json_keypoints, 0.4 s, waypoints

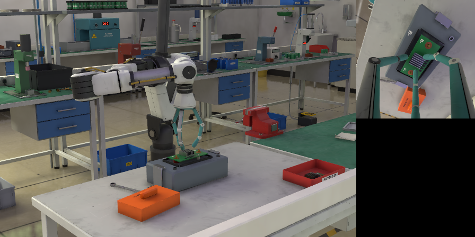R 384 -264 134, 0 1 -100, 99 -10 0, 48, tips 0 -30 200, 26 15 199, -26 15 199. Base. Camera 1605 -1598 671, -67 71 -23, 73 68 -1
{"arm": {"points": [384.1, -265.3, 254.1, 350.5, -260.6, 134.1, 418.0, -267.5, 134.2], "thumb": [0.0, -30.4, 199.6], "index": [26.3, 15.5, 199.3], "middle": [-26.1, 15.0, 198.9]}, "base": [0.0, 0.0, 0.000]}

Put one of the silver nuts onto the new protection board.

{"arm": {"points": [384.5, -265.3, 263.7, 351.1, -260.8, 143.7, 418.1, -267.6, 143.7], "thumb": [0.0, -30.7, 199.7], "index": [26.7, 16.0, 199.3], "middle": [-25.9, 14.8, 198.9]}, "base": [0.1, 0.2, 0.000]}
